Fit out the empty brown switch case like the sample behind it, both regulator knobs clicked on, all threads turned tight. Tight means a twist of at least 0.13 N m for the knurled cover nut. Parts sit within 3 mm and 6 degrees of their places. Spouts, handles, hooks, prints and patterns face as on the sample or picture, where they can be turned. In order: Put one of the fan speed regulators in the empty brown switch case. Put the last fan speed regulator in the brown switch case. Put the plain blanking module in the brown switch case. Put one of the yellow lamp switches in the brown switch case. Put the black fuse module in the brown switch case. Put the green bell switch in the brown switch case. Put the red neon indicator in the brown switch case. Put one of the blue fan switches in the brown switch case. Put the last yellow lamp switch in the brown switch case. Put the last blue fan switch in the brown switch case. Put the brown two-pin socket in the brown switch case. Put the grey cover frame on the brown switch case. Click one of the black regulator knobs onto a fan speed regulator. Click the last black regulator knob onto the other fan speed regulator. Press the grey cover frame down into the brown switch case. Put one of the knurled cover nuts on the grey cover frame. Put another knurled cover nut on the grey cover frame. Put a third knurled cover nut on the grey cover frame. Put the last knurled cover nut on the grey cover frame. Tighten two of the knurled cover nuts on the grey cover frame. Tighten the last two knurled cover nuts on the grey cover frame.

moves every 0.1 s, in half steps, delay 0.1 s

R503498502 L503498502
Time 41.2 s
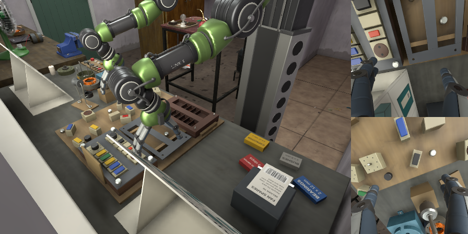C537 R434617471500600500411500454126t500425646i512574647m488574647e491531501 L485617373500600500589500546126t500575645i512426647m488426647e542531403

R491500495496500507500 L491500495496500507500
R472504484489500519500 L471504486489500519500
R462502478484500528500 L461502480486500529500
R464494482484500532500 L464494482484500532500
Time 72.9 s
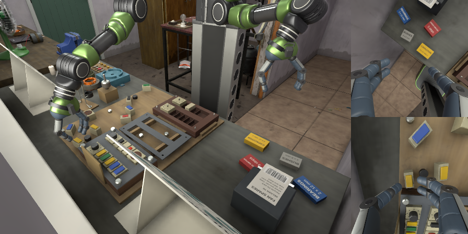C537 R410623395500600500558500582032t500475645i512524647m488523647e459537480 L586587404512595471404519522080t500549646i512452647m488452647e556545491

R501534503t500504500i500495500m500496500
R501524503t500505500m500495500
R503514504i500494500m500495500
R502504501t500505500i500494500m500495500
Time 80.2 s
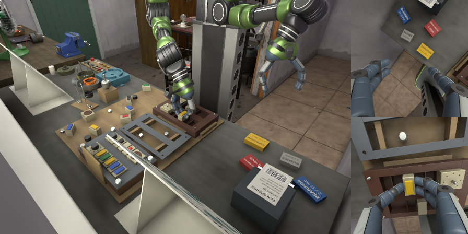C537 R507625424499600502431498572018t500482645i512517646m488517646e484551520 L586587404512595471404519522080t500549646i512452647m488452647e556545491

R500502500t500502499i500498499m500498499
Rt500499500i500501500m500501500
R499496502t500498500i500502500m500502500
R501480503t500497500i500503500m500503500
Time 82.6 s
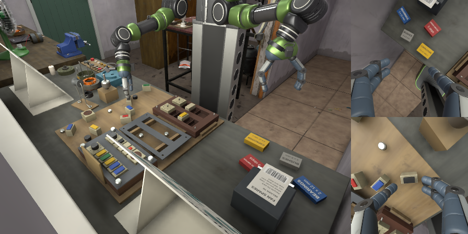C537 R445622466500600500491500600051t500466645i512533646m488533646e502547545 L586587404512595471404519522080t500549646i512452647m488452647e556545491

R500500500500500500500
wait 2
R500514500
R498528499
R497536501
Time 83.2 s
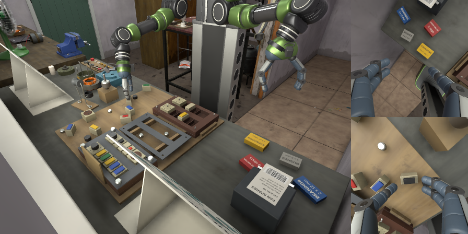C537 R445623466500600500491500600051t500466645i512533646m488533646e502547544 L586587404512595471404519522080t500549646i512452647m488452647e556545491

R499534502t500504500i500496500m500496500
R501526503500502500500t500505500i500495500
R502516501m500496500
Rt500505500i500495500m500496500
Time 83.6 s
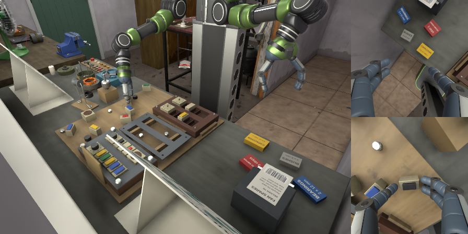C537 R445628466500600500491500600046t500468645i512531646m488531646e501548543 L586587404512595471404519522080t500549646i512452647m488452647e556545491

R500502500t500505500i500495500m500496500
Rt500499500i500500501m500496500
Rt500503499i500498499m500498499
Rt500507498i500494498m500495499
Rt500512497i500491498m500493499
hold
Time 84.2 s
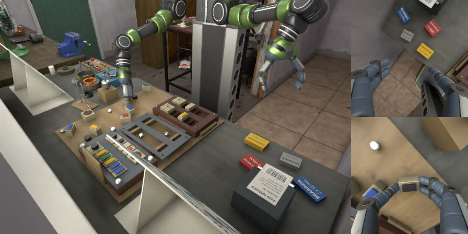C537 R445629466500600500492500600040t500471645i512528646m488528646e501548543 L586587404512595471404519522080t500549646i512452647m488452647e556545491

Rm500492498
Ri500491498
hold
R501500498
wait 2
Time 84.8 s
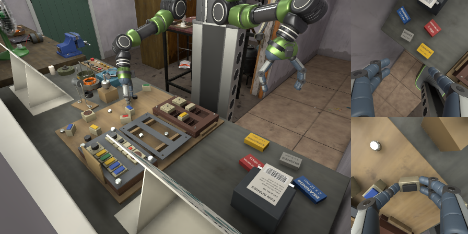C537 R445629466500600500492500600039t500472645i512528647m488528646e500548543 L586587404512595471404519522080t500549646i512452647m488452647e556545491

hold
R502478501
R502456501500498500500
R513424498500486500500
R529410493500472500500
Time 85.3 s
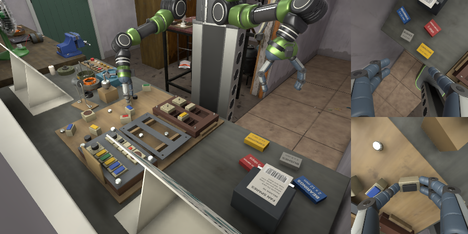C537 R445626466500600500492500600039t500472645i512528647m488528646e501548543 L586587404512595471404519522080t500549646i512452647m488452647e556545491

R557424484500446500500
R579454478500422500500
R595480473500406500500
R599494471501400498500
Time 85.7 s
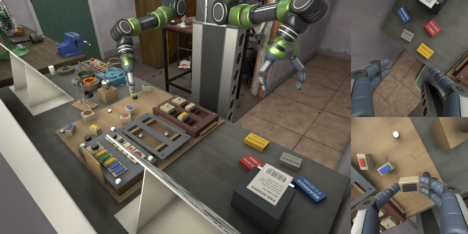C537 R453614464499600500465500594039t500472645i512528647m488528646e501547546 L586587404512595471404519522080t500549646i512452647m488452647e556545491

R602498470501400498500
R602500470499400497500
R602500470499400497500
R602500470499398497500
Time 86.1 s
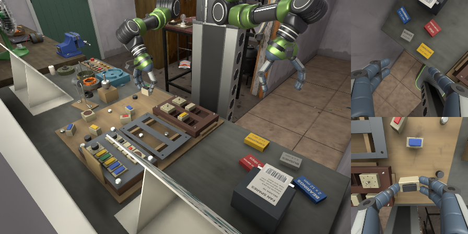C537 R470613458499600500419499559039t500472645i512528647m488528646e493548546 L586587404512595471404519522080t500549646i512452647m488452647e556545491

R603500468501398498500
R604502471501400498500
R604500471501400498500
R602500470501400498500
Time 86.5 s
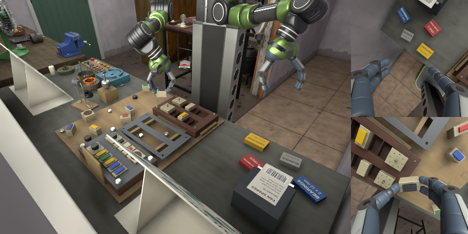C537 R487613453499600500400499502039t500472645i512528647m488528646e485550538 L586587404512595471404519522080t500549646i512452647m488452647e556545491

R602500470501400498500
R596504472501406498500
R576512479502428497500
R549520486501452498500
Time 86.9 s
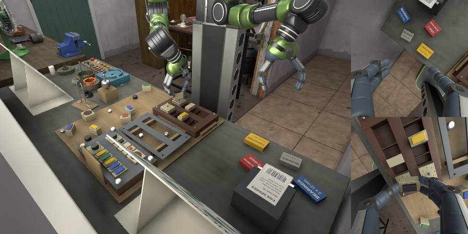C537 R504613448499600500416499446039t500472645i512528647m488528646e483551524 L586587404512595471404519522080t500549646i512452647m488452647e556545491

R524518495501476498500
hold
R503504504
hold
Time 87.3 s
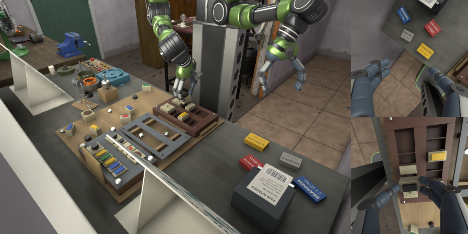C537 R510616446500600500429500430039t500472645i512528647m488528646e484551518 L586587404512595471404519522080t500549646i512452647m488452647e556545491

hold
hold
R501510503498500499500
R501520503496500500500
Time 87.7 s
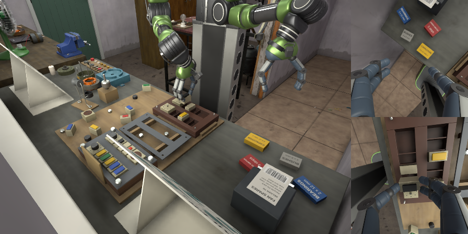C537 R510616446500600500429500430039t500472645i512528647m488528646e484551518 L586587404512595471404519522080t500549646i512452647m488452647e556545491

R500526504496502500500
R502526505
R501524503
R501522503498500499500
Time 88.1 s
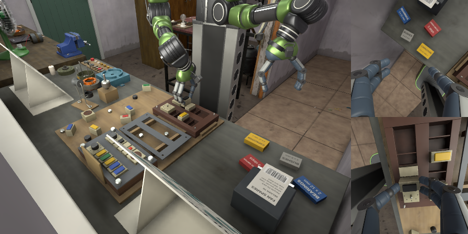C537 R511621446500600498428499430039t500472645i512528647m488528646e484551519 L586587404512595471404519522080t500549646i512452647m488452647e556545491

R500522500
R499520502
hold
hold
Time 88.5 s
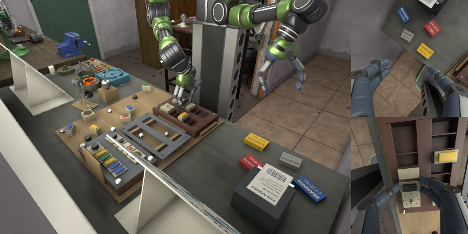C537 R511625446500600498428499430039t500472645i512528647m488528646e484551519 L586587404512595471404519522080t500549646i512452647m488452647e556545491

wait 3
R502502501t500507499i500493499m500494499
Rt500502500i500498500m500498500
Rt500499500i500501500m500501500
R501496503t500498500i500502500m500502500
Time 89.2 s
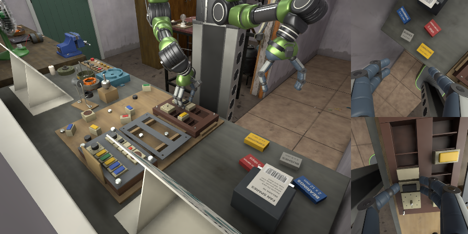C537 R511625446501600498428499430039t500472645i512528647m488528646e484551518 L586587404512595471404519522080t500549646i512452647m488452647e556545491

R501480503t500497500i500503500m500503500
R496460507t500497500i500504500m500504500
R475448527500510500500t500497500m500503500
R449448554502520501500t500497500i500503500
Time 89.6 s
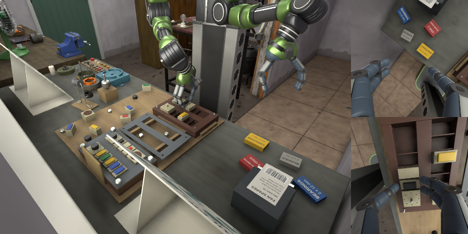C537 R511623446501600498429499430045t500469645i512531647m488531646e484551519 L586587404512595471404519522080t500549646i512452647m488452647e556545491

R429464577502530501500
R417482591502536501500m500501500
R411494597500538500500
R410500599500538500500
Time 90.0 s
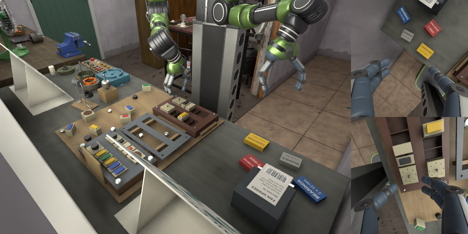C537 R500616457500600498419499442050t500466645i512533647m488533646e483551534 L586587404512595471404519522080t500549646i512452647m488452647e556545491

R411500597502538501500
R411500597502538501500
R410500594501538503500
R412500595500538504500
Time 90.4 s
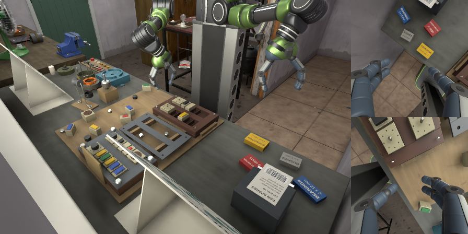C537 R484616474501600499408500462050t500466645i512533647m488533646e490548550 L586587404512595471404519522080t500549646i512452647m488452647e556545491

R417500591496540507500
R422500585492540509500
R423510562495532509500
R429524540499524506500
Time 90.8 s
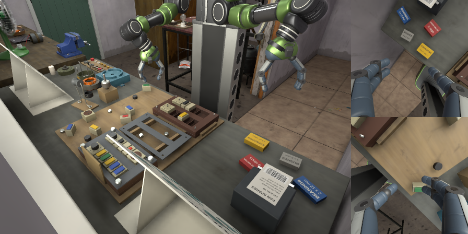C537 R470615490498600496401498484050t500466645i512533647m488533646e507543554 L586587404512595471404519522080t500549646i512452647m488452647e556545491

R452536524504512500500
R480538516506504497500
R497528510
R502514505
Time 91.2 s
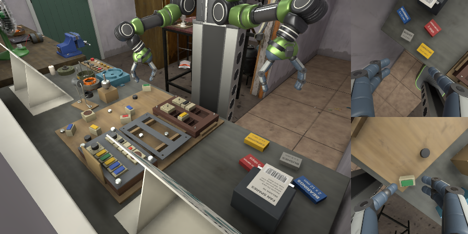C537 R461620496497600497400497495050t500466645i512533647m488533646e512544547 L586587404512595471404519522080t500549646i512452647m488452647e556545491

hold
hold
hold
hold
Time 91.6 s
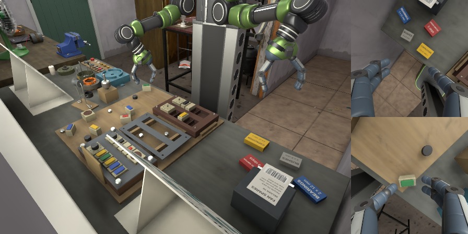C537 R461622496498600498400497494050t500466645i512533647m488533646e512544546 L586587404512595471404519522080t500549646i512452647m488452647e556545491

R504514505502498497500
R507528508503496495500
R507536508
R503534506t500504500i500495500m500496500
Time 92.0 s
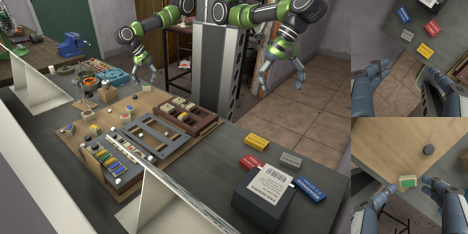C537 R462624497499600499400499493050t500466645i512533647m488533646e511545546 L586587404512595471404519522080t500549646i512452647m488452647e556545491

R503526504501500498500t500505500m500495500
R502516501i500495500
Rt500505500i500494500m500495500
Rt500505500m500495500
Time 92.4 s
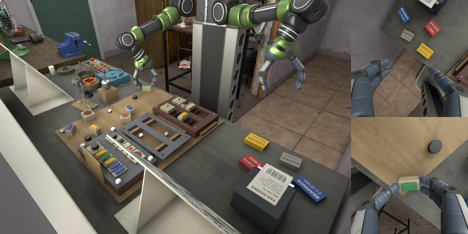C537 R462629498500600500400500493043t500470645i512529647m488529646e510545545 L586587404512595471404519522080t500549646i512452647m488452647e556545491

Rt500503499i500497499m500498499
Rt500507498i500494498m500495499
Rt500511497i500492497m500493498
Rt500510497i500492498
R500490500t500511497i500491498m500492498
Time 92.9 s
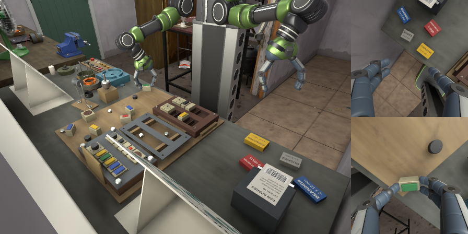C537 R462629497500600500400500493039t500472645i512528646m488528646e510545545 L586587404512595471404519522080t500549646i512452647m488452647e556545491

R498470499499500502500
R492444489496502507500t500510498m500491498
R483420470490504513500
R498418460490502513500
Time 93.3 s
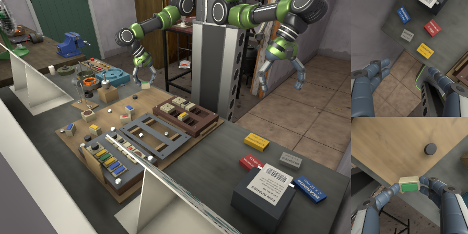C537 R461623496498600498400498493039t500472645i512528646m488528646e511545546 L586587404512595471404519522080t500549646i512452647m488452647e556545491

R532434459492492507500
R562460450497482501500
R573482427501470494500
R571496402505464491500
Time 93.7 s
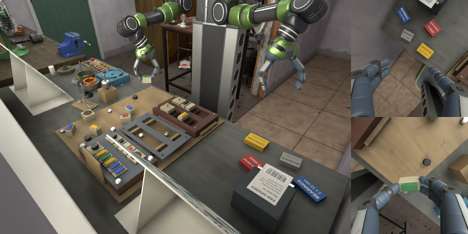C537 R467613488494600495401493488039t500472645i512527646m488528646e509543553 L586587404512595471404519522080t500549646i512452647m488452647e556545491

R567500389507462492500
R568502384506462494500
R569500382503464495500
R570500383501466498500
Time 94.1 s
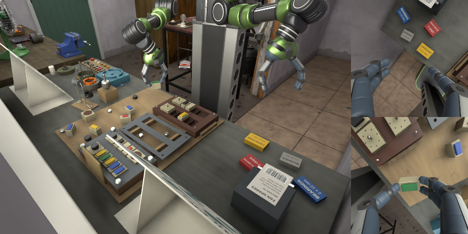C537 R478613470498600498406498466039t500472645i512527646m488528646e492548548 L586587404512595471404519522080t500549646i512452647m488452647e556545491

R570500383498466499500
R571500386498466499500
R569498385497466498500
R568498387497468498500
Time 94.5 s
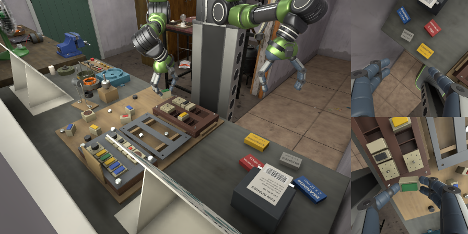C537 R490613450499600498415498448039t500472645i512527646m488528646e484551530 L586587404512595471404519522080t500549646i512452647m488452647e556545491

R566500390498468499500
R556508410501472498500
R537518438504478500500
R519520470505486498500
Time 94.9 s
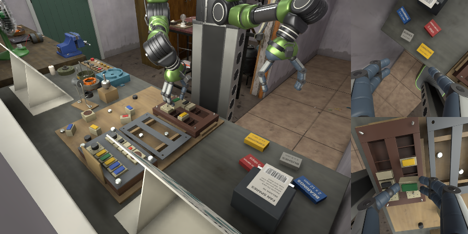C537 R501614431500600498426498433039t500472645i512527646m488528646e484550509 L586587404512595471404519522080t500549646i512452647m488452647e556545491

R508512491504492500500
hold
hold
hold
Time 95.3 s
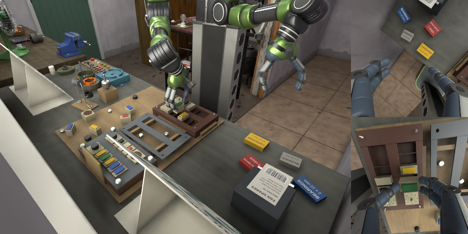C537 R502616429500600500429500430039t500472645i512527646m488528646e485548502 L586587404512595471404519522080t500549646i512452647m488452647e556545491

hold
R499510502498500499500
R499522502496500500500
R498528503
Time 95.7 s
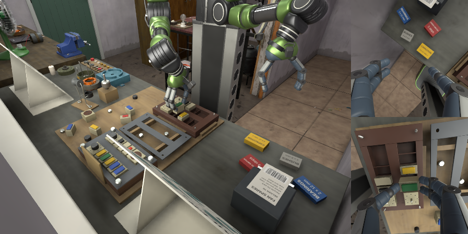C537 R502617429500600500429500430039t500472645i512527646m488528646e484548502 L586587404512595471404519522080t500549646i512452647m488452647e556545491

R501526503
R501524503
R501522503
R501522503
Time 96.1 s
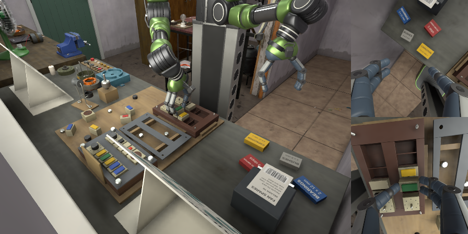C537 R502622429500600498429499430039t500472645i512527646m488528646e484549502 L586587404512595471404519522080t500549646i512452647m488452647e556545491

R501518503
R501512503
hold
hold
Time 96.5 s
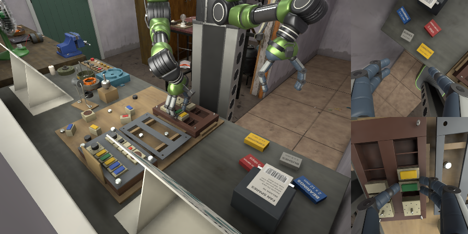C537 R502625429500600498429499430039t500472645i512527646m488528646e485548501 L586587404512595471404519522080t500549646i512452647m488452647e556545491

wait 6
R500500504t500505499i500496499m500496499
R500502504t500499500i500499500m500499500
Rt500498500i500502500m500502500
R501496503t500497500i500503500m500503500
R501478503t500497500i500504500m500504500
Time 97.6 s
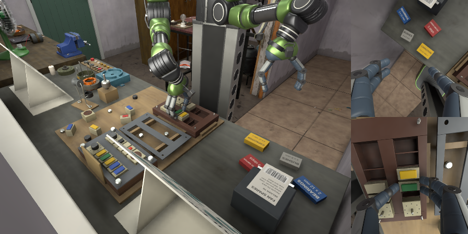C537 R502626429500600498429499430042t500470645i512529647m488529646e484548501 L586587404512595471404519522080t500549646i512452647m488452647e556545491

R495458502500502500500t500497500i500504500m500504500
R462448502500512500500t500497500
R426448502500524500500
R392464504500534500500
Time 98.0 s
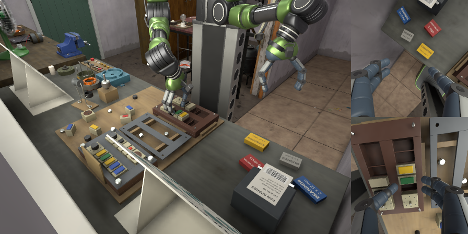C537 R499619429500600498427499432049t500467645i512532646m488533646e484549503 L586587404512595471404519522080t500549646i512452647m488452647e556545491

R375482505500540500500
R368496506500542500500
R366498505502542501500
R366500505502542501500
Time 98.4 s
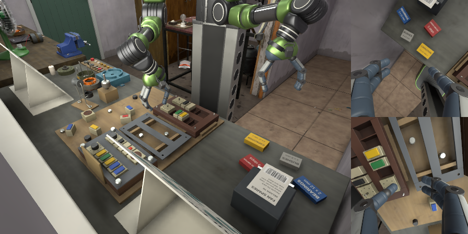C537 R478616430501600498413500451050t500466645i512533646m488533646e480549506 L586587404512595471404519522080t500549646i512452647m488452647e556545491

R367500503502542501500
R374510504502540501500
R385520504502536501500
R419532505502524501500
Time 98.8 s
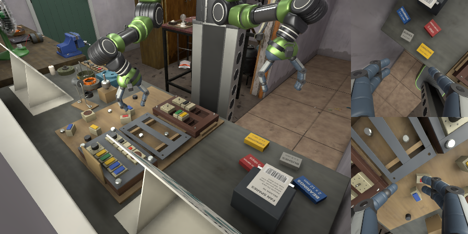C537 R455617430501600500403501474050t500466645i512533646m488533646e474549504 L586587404512595471404519522080t500549646i512452647m488452647e556545491

R455536502499514502500
R485528503
R499514502499502502500
hold
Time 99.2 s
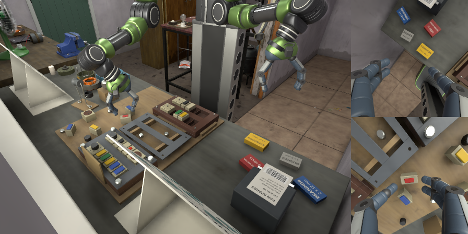C537 R447622430501600500402500483050t500466645i512533646m488533646e470547501 L586587404512595471404519522080t500549646i512452647m488452647e556545491

R502500501
hold
hold
R500512500
R501526498500498500500
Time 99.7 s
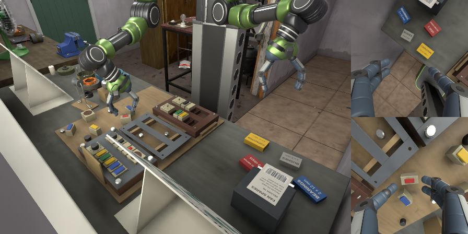C537 R447623430500600500402500483050t500466645i512533646m488533646e470547501 L586587404512595471404519522080t500549646i512452647m488452647e556545491

R501534498
R502532501t500504500i500496500m500496500
R502522501i500495500
R501514503t500504500m500495500
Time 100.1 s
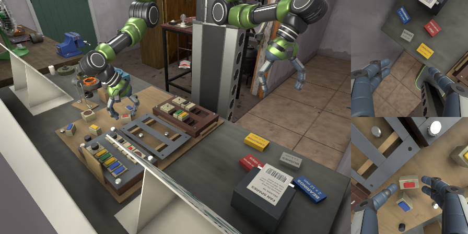C537 R447628430500600500402500482049t500467645i512532646m488533646e469547499 L586587404512595471404519522080t500549646i512452647m488452647e556545491

Rt500504500i500495500m500495500
Rt500504500i500495500m500495500
Rt500501500i500499500m500499500
Rt500505499i500497499m500497499
Rt500509497i500494498m500494498
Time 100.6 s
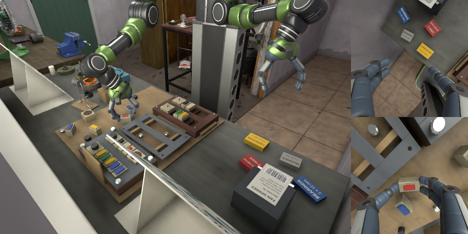C537 R447629430500600500402500482041t500470645i512528647m488528647e469547499 L586587404512595471404519522080t500549646i512452647m488452647e556545491

Rt500511497i500492498m500493498
R502488501t500511497i500491498m500492498
R502470501t500510498
R508442502500498500500
